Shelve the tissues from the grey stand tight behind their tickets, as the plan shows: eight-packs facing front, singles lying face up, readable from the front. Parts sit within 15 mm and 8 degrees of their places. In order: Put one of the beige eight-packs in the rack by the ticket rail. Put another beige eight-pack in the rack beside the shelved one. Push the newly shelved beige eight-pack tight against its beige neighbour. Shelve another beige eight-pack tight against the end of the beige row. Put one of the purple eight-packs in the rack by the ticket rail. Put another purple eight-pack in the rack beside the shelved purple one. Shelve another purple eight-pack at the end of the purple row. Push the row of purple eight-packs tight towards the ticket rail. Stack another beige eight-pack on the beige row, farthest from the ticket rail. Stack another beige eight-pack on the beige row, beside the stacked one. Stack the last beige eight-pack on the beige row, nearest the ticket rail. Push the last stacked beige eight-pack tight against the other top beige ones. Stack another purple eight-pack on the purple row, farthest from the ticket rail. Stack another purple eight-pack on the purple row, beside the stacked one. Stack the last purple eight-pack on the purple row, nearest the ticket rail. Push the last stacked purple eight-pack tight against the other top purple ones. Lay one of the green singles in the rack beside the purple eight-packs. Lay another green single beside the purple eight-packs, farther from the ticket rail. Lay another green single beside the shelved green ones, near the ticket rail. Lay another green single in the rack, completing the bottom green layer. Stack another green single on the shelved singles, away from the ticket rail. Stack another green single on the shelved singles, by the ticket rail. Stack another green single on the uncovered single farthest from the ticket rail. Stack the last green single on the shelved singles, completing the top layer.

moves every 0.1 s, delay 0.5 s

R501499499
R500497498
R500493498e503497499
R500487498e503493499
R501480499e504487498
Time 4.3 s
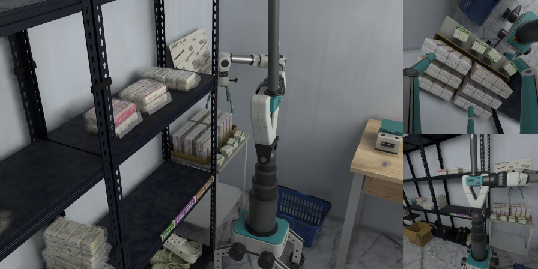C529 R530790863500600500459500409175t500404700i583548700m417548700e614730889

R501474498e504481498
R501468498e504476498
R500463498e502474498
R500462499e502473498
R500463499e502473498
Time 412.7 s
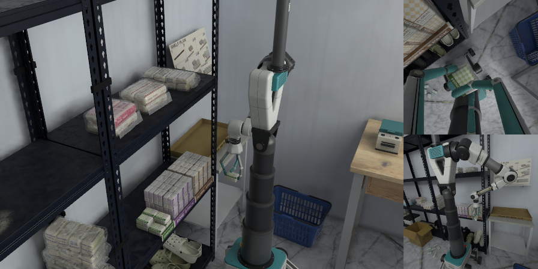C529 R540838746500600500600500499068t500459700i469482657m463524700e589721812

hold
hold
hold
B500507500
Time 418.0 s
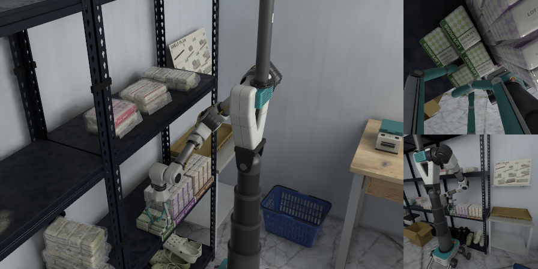C529 R450847661500600500600500502068t500459700i469482657m463524700e509741722

Rt500509501m506495500
Rt500513500m510493500
Rt500508500m506495500
hold
Rm501499500
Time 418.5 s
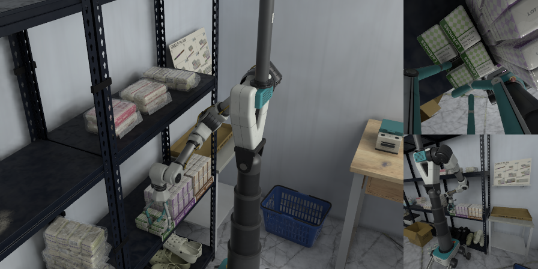C529 R450848661500600500600500502092t500441699i469482657m447532700e509741722

hold
hold
R502496499504499506500
R504492499508499513500
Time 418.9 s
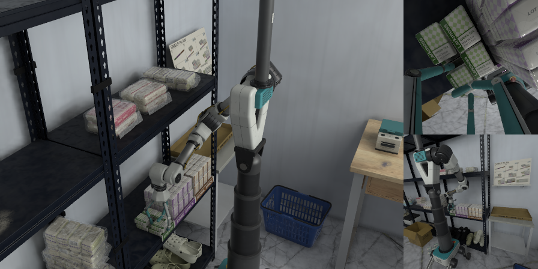C529 R450848661500600500600500502078t500452699i469482657m454527700e509741722

R507490499510499518500
R507489499510499519500
R505491499508500515500
R501494499
R495497501502500504500
R488499505
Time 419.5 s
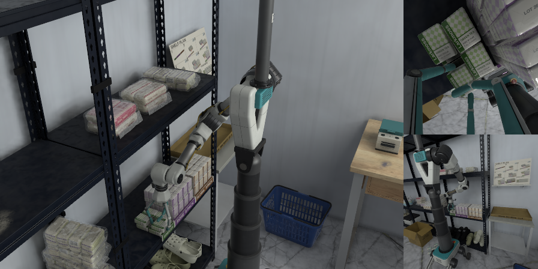C529 R450847661495600503600505503077t500453700i469482657m455526700e510741723

R484499508
R483499508
R487499506
R493498503
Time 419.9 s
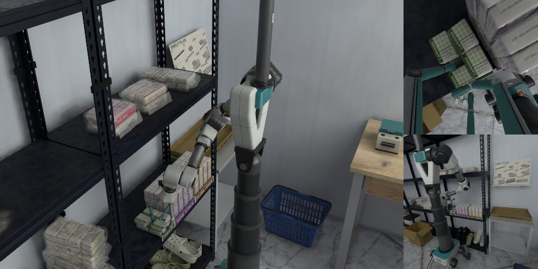C529 R450844662479597512598521505077t500453700i469482657m455526700e514743724

R499491500
R503483498
R505478497
R505478497
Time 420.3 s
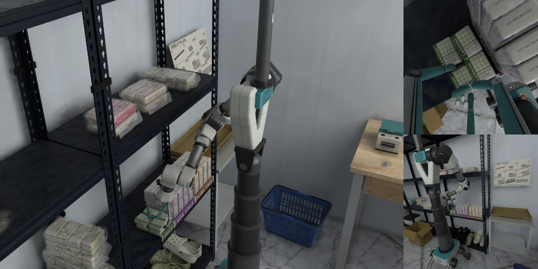C529 R446844664477597512597522505077t500453700i469482657m455526700e512742724

R504484498
hold
hold
hold
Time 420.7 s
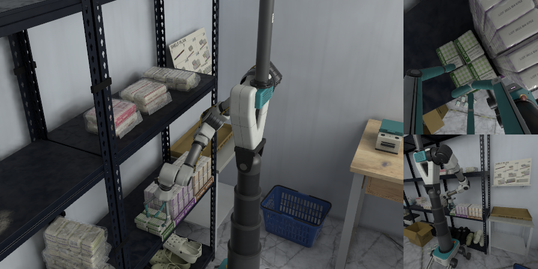C529 R444843665477597512597522505077t500453700i469482657m455526700e512741725

hold
hold
hold
R500499498
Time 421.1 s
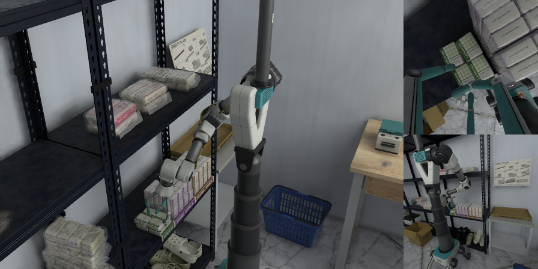C529 R446837664477597512597522505077t500453700i469482657m455526700e512740727

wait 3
R500499499e503503499
R500499498e512512495
Re522522491
Re530529486
Re534531482
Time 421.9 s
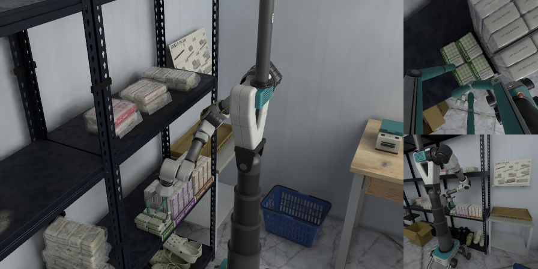C529 R446836664477597512597522505077t500453700i469482657m455526700e511740727

Re535530478
Re535528475
Re530524476
hold
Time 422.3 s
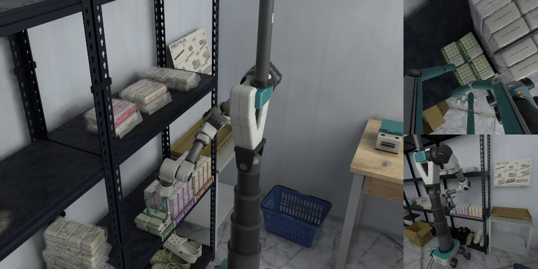C529 R445836664478597512597522505077t500453700i469482657m455526700e514743726

hold
hold
hold
hold
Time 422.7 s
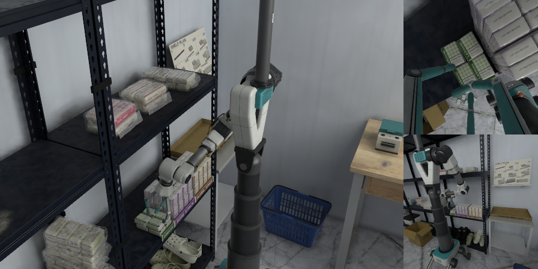C529 R445836664478597512597522505077t500453700i469482657m455526700e524752720

R484500507
R466500516
R445500527
R431500532
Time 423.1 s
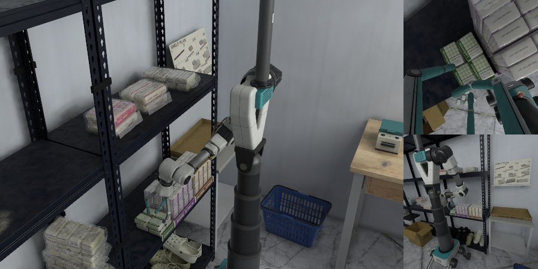C529 R446836664478597512597522505077t500453700i469482657m455526700e529756715

R424501536
R423500536500500501500
R432499533
R445499527
R465498517
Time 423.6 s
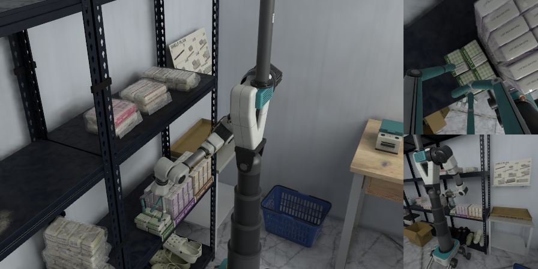C529 R438837668478597512597522505077t500453700i469482657m455526700e524754715

R482498509
hold
hold
hold
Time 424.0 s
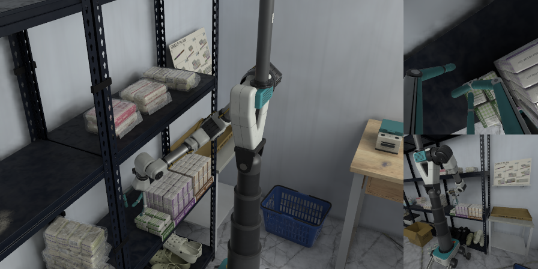C529 R414837679478597513597522505077t500453700i469482657m455526700e509745711

hold
R501511498
R504521497
R510522493
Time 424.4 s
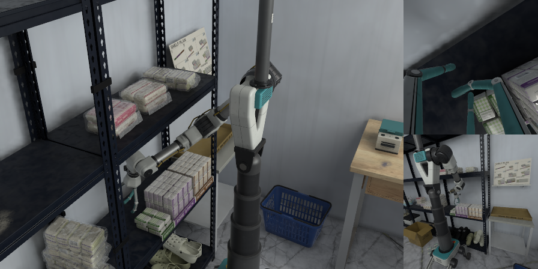C529 R406837684477597512597522505077t500453700i469482657m455526700e504741708

R516515491
R515507492
R510501495
R503490498
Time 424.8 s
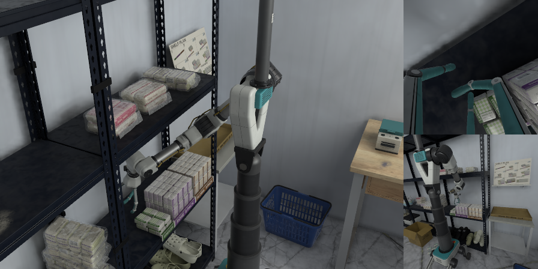C529 R405839684477597512597523505077t500453700i469482657m455526700e504741708

R500481499
R498475500
R498474501
R498481500
